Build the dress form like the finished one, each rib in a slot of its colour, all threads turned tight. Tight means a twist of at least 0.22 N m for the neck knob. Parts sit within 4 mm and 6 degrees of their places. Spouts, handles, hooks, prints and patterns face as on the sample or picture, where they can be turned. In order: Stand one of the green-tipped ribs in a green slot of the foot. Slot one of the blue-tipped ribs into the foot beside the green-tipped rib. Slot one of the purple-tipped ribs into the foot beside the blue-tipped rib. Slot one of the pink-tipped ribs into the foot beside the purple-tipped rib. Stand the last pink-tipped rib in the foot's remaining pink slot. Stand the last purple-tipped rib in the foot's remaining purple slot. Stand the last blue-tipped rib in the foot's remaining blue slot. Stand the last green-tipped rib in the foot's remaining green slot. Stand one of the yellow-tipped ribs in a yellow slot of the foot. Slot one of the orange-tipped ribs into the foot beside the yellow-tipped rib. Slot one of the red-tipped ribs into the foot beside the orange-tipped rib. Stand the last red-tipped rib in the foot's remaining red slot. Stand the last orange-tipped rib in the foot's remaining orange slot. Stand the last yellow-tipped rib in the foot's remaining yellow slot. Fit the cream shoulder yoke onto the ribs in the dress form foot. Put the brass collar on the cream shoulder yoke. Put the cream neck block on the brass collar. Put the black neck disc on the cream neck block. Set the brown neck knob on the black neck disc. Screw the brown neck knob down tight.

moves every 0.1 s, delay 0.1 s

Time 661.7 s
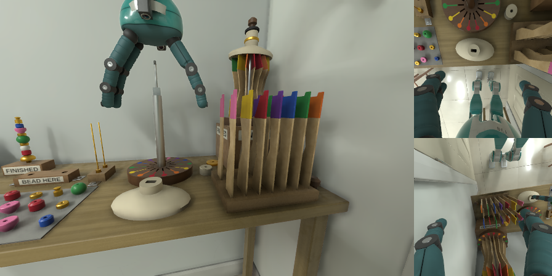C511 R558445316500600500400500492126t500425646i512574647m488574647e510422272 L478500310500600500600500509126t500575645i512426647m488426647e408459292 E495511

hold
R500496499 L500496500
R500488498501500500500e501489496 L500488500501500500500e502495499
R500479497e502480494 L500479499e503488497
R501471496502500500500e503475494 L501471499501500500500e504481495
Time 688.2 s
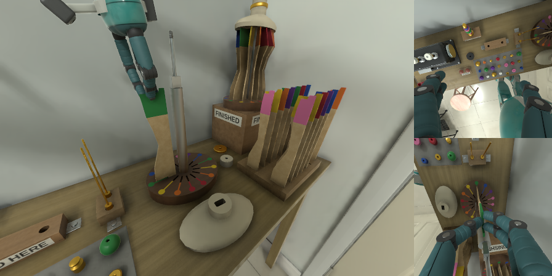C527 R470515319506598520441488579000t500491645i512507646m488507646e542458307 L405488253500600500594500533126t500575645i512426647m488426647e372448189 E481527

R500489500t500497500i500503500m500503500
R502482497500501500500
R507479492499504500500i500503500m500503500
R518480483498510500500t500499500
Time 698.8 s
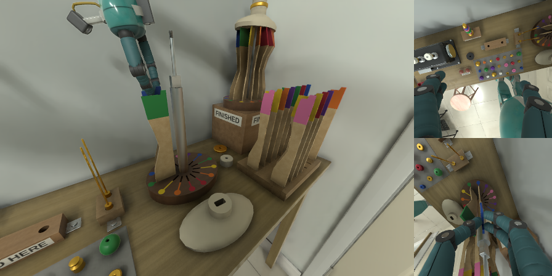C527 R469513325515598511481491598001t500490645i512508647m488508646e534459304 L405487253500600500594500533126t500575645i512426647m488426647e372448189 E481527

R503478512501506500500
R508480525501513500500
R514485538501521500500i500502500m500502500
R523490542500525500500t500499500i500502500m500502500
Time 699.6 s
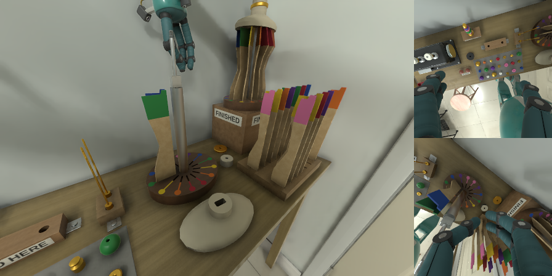C527 R487502348518598503533491594008t500487645i512512647m488512646e536455304 L405487253500600500594500533126t500575645i512426647m488426647e373448189 E481527

R558500498500517501500
R556500492499515501500
R556501489499514500500
R555501486499512500500e558495492
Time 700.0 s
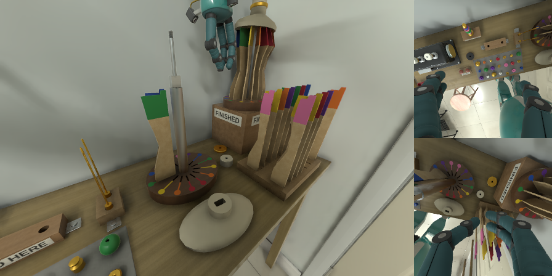C527 R511502347516599498556492583010t500486645i512513647m488513646e562454308 L405487253500600500594500533126t500575645i512426647m488426647e372448189 E481527

R555501484499511501500
R555501483499511501500
R555502483499510500500
R554503483500509500500
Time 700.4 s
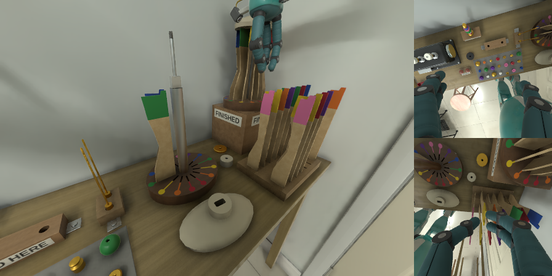C527 R535503340514599496569493572010t500486645i512513647m488513646e587453303 L405488253500600500594500533126t500575645i512426647m488426647e372448189 E481527

R553504482500509500500
R550506482499509500500
R543507484499507500500
R530510489500505500500
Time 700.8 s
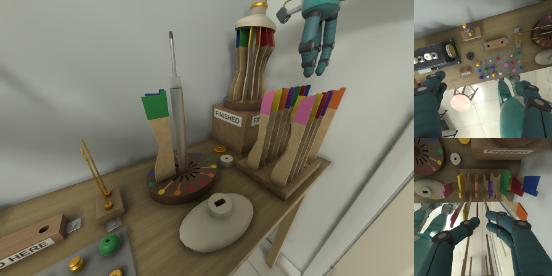C527 R558506332513599494578494562010t500486645i512513647m488513646e608452292 L405488253500600500594500533126t500575645i512426647m488426647e372448189 E481527

R517511494500503500500
R507508498
hold
hold
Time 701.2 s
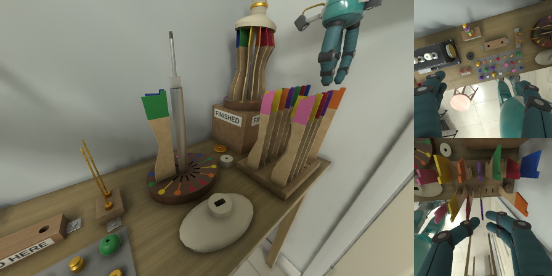C527 R565509330513599493580494559010t500486645i512513647m488513646e615453286 L405488253500600500594500533126t500575645i512426647m488426647e372448189 E481527

hold
R500505500
R500511500
R500515500
R500514500
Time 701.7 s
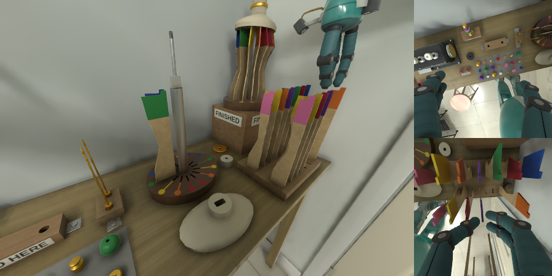C527 R564511330513599493580494559010t500486645i512513647m488513646e615454287 L405488253500600500594500533126t500575645i512426647m488426647e372448189 E481527

R500510500
R500507499
hold
R500501500
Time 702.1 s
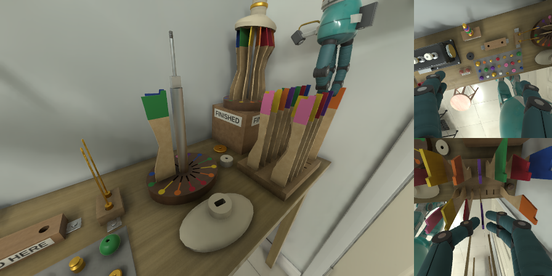C527 R565516330513599493580494559010t500486645i512513647m488513646e615455287 L405488253500600500594500533126t500575645i512426647m488426647e372448189 E481527

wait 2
Rt500504500i500495500m500495500
hold
Rt500504500i500495500m500495500
Rt500504500i500495500m500495500
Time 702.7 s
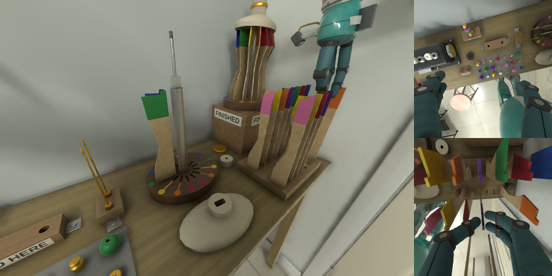C527 R564516330513599493580494559004t500488645i512510647m488510647e615455287 L405488253500600500594500533126t500575645i512426647m488426647e372448189 E481527

Rt500499500i500499500m500499500
Rt500507496i500494497m500494497
Rt500515492i500489494m500489494
Rt500521489i500485492m500485492
R500496500t500519490m500486493
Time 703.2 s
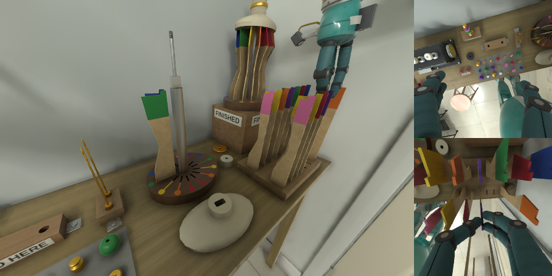C527 R564516330513599493580494559000t500490644i512507646m488507646e615455287 L405488253500600500594500533126t500575645i512426647m488426647e372448189 E481527

R500490500
R500483500
R500480500e498491499
R499483500
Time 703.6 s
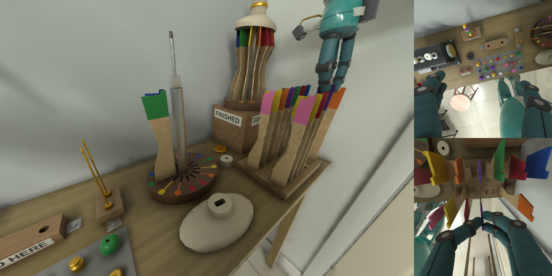C527 R565512330513599493580493559000t500491644i512506646m488506646e615454287 L405488253500600500594500533126t500575645i512426647m488426647e372448189 E481527

R500491500
hold
hold
hold
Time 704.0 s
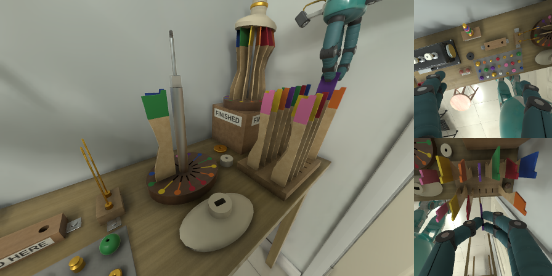C527 R564507330513599493580493559000t500491644i512506646m488507646e615452286 L405487253500600500594500533126t500575645i512426647m488426647e372448189 E481527

R504498492
R509496483500500499500
R512495472501499499500
R511496463501498499500
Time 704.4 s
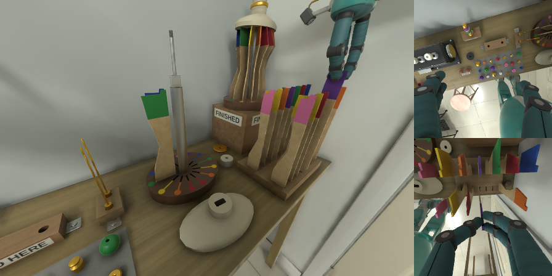C527 R566507327514599493580493559000t500491644i512506646m488507646e617451284 L405487253500600500594500533126t500575645i512426647m488426647e372448189 E481527

R503497459500496499500
R490497461499495499500
R476497468499494499500
R465498475499493500500
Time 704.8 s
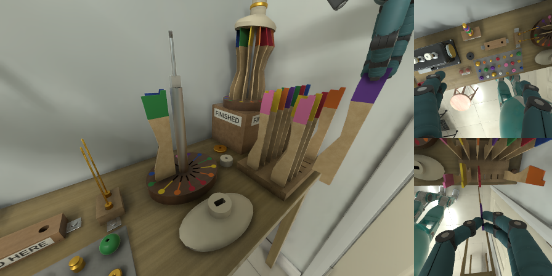C527 R567505310515599495577491563000t500491644i512506646m488507646e623449276 L405487253500600500594500533126t500575645i512426647m488426647e372448189 E481527

R456498486498493500500e473498530
R452499499498494499500
R451499512499495499500
R452500522499496500500
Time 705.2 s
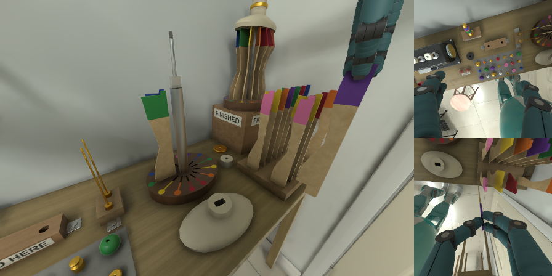C527 R550505304517598495570491571000t500491644i512506646m488507646e612449287 L405487253500600501594500533126t500575645i512426647m488426647e372448189 E481527

R454499530500497500500
R457499534500498500500e454503525
R459500537500498500500e455502520
R461500538500498500500e455503517
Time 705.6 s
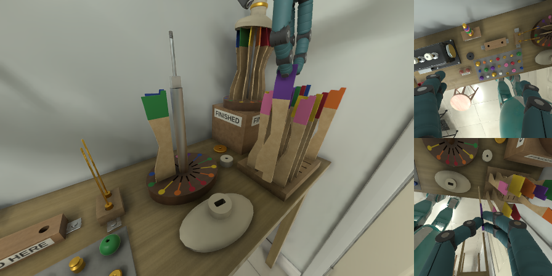C527 R530504315518598495567492574000t500491644i512506646m488507646e592451301 L405488253500600500594500533126t500575645i512426647m488426647e372448189 E481527

R462500539500498500500e453504514
R462501538500497500500e451503511
R460500538501496500500e447496505
R458501535501495500500e442497502
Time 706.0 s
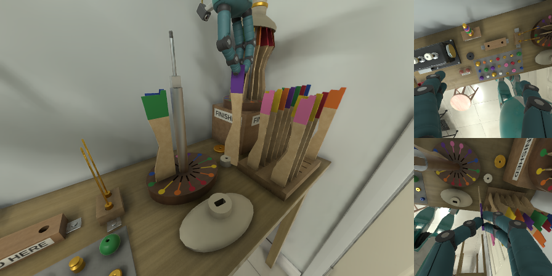C527 R513504331519598494564492576000t500491644i512506646m488507646e571452307 L405487253500600500594500533126t500575645i512426647m488426647e372448189 E481527

R455499530501493500500
R453502523500491500500
R453502510501488500500
R455502497501486500500
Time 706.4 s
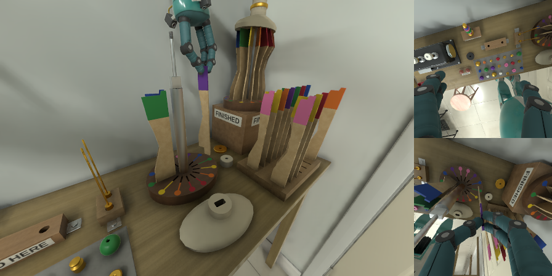C527 R493504344520598495556492582000t500491644i512506646m488507646e544453306 L405488253500600500594500533126t500575645i512426647m488426647e372448189 E481527

R459502484501484500500
R462504475501484500500
R471506475501486500500
R480507480500490501500
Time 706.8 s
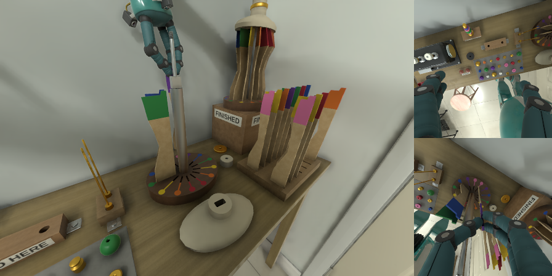C527 R475506338521598501536491593000t500491644i512506646m488507646e528455301 L405488253500600500594500533126t500575645i512426647m488426647e372448189 E481527

R489508486500494501500
R496508491500497500500
R499505496500498500500
R500502499
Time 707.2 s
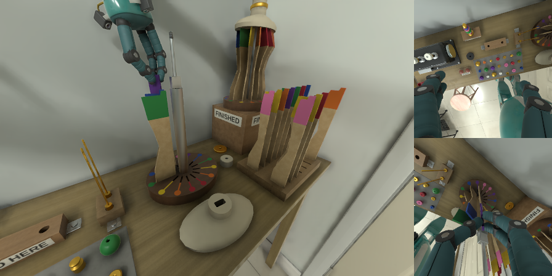C527 R469509331521598504526491596000t500491644i512506646m488507646e526455300 L405488253500600500594500533126t500575645i512426647m488426647e372448189 E481527

hold
hold
hold
R500501500
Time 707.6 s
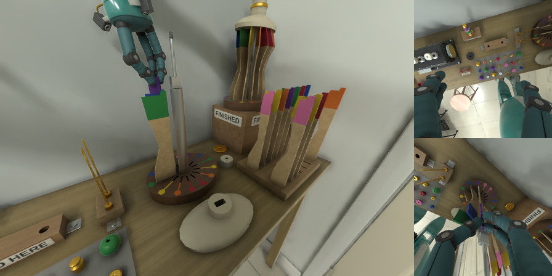C527 R469510331520598504525491596000t500491644i512506646m488507646e527456301 L405488253500600500594500533126t500575645i512426647m488426647e372448189 E481527

R500505500
R500507500
R500505500
hold
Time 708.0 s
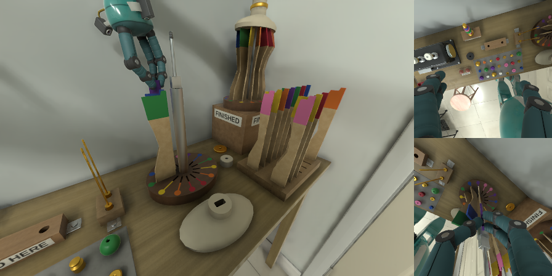C527 R469511331520598504525491596000t500491644i512506646m488507646e527457301 L405488253500600500594500533126t500575645i512426647m488426647e372448189 E481527

hold
R500503500
R500506500499500500500
R501507500
R501507501
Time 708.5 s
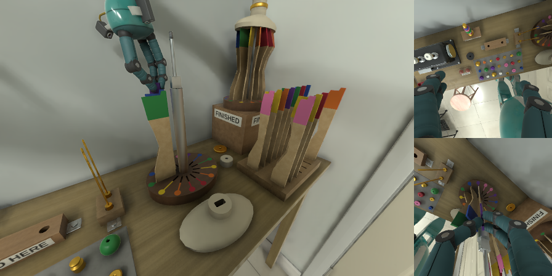C527 R469513331520598503525492596000t500491644i512506646m488507646e527458301 L405488253500600500594500533126t500575645i512426647m488426647e372448189 E481527

hold
R500502500
hold
hold
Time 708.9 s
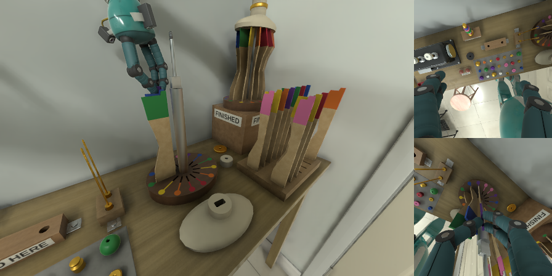C527 R469515331520598503525492596000t500491644i512506646m488507646e527458301 L405488253500600500594500533126t500575645i512426647m488426647e372448189 E481527

R500502500t500514493i500489495m500490495
Rt500505498i500496499m500496499
R500497501t500499500i500501500m500501500
R500491502t500498500i500502500m500502500
R502483504500502500500t500498500i500502500m500502500
R506477508501504500500
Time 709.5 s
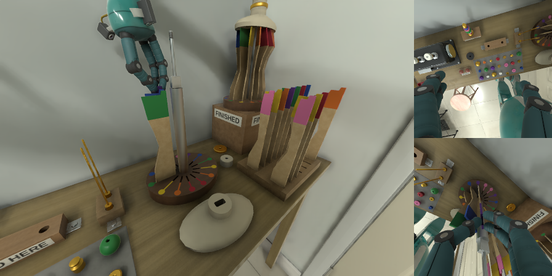C527 R470512332520598503526492596002t500489644i512508646m488508646e527458301 L405488253500600500594500533126t500575645i512426647m488426647e372448189 E481527

R514480517502508499500i500504500m500503500
R523485525501513499500t500498500m500503500
R533490528501517500500i500503500m500503500
R540493526501518501500t500498501
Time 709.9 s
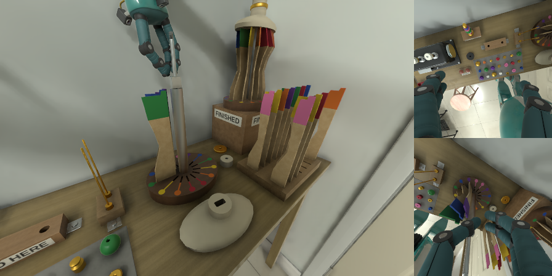C527 R477504340521598501540490591007t500487645i512511646m488511646e528454301 L405488253500600500594500533126t500575645i512426647m488426647e372448189 E481527

R547496516500517501500
R550498503500516502500
R550499491500514502500
R550499482500511501500
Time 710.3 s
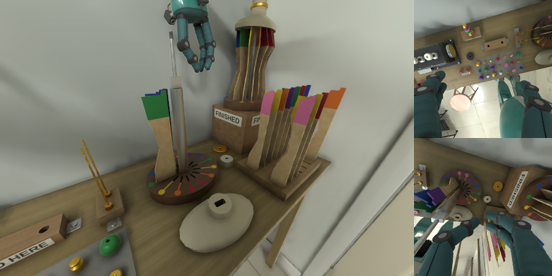C527 R497503345518598497562491578009t500486646i512512646m488512646e546452306 L405488253500600500594500533126t500575645i512426647m488426647e372448189 E481527

R549500477500509501500
R546501474499508502500e559493493
R545502472499507501500
R544502470500507501500
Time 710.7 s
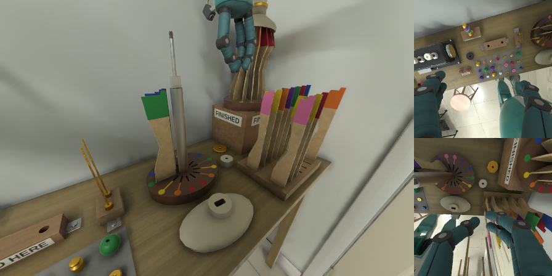C527 R518503335515599495572493569009t500486646i512512646m488512646e574450306 L405488253500600500594500533126t500575645i512426647m488426647e372448189 E481527

R543503468500506501500
R542504468499505500500
R538506471499505500500
R532508475499504500500
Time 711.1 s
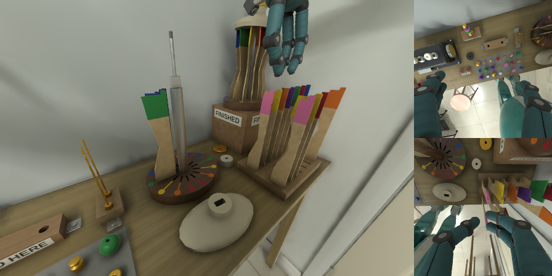C527 R537504322514599494578493562009t500486646i512512646m488512646e596449298 L405487253500600500594500533126t500575645i512426647m488426647e372448189 E481527

R522511483499503500500
R512511491
R505508496
hold
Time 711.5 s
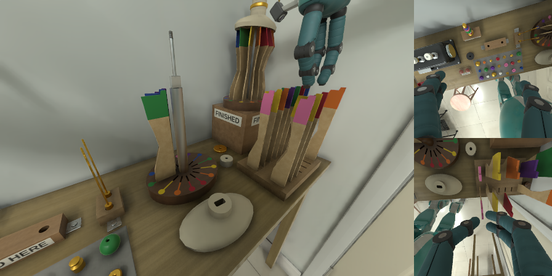C527 R545509315513599493580494559009t500486646i512512646m488512646e607450292 L405487253500600500594500533126t500575645i512426647m488426647e372448189 E481527

hold
hold
R500505501
R500511501
R500515500
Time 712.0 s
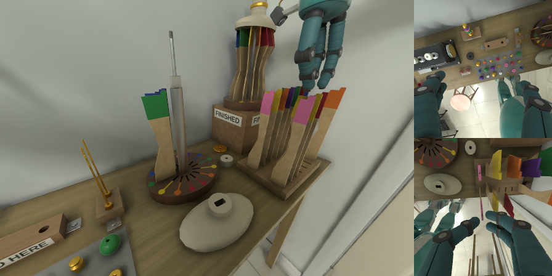C527 R545511315513599493580494560009t500486646i512512646m488512646e607450292 L405487253500600500594500533126t500575645i512426647m488426647e372448189 E481527

R500514500
R500510500
R500507500
hold
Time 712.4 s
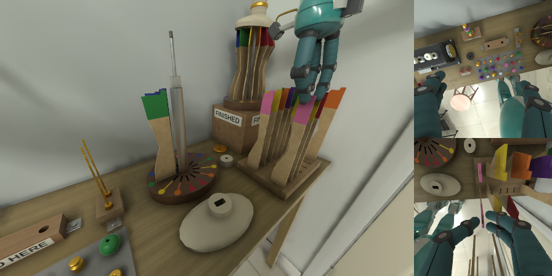C527 R545515315513599493580494560009t500486646i512512646m488512646e607452293 L405487253500600500594500533126t500575645i512426647m488426647e372448189 E481527

hold
hold
Rt500505500i500496500m500496500
hold
Rt500505500i500495500m500496500
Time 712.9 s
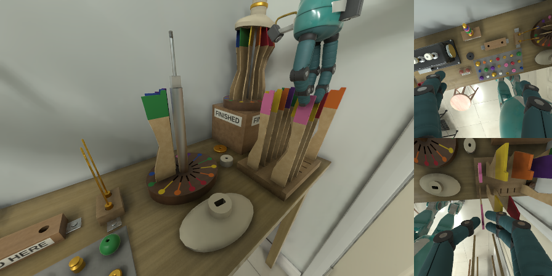C527 R545516315513599493580494560006t500488646i512511646m488511646e607453293 L405487253500600500594500533126t500575645i512426647m488426647e372448189 E481527

Rt500505500i500495500m500496500
R500497500t500501500i500499500m500495500
R500490500t500505498i500497499m500497499e500493498
R500483500t500513493i500491495m500492496
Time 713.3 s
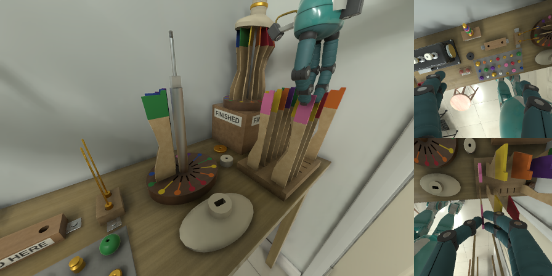C527 R545515315513599493580494560001t500490647i512509647m488508647e607452293 L405487253500600500594500533126t500575645i512426647m488426647e372448189 E481527

R500479500t500521488i500485492m500487493
R500483500t500521488i500484492m500486492
R500492500m500485493
hold
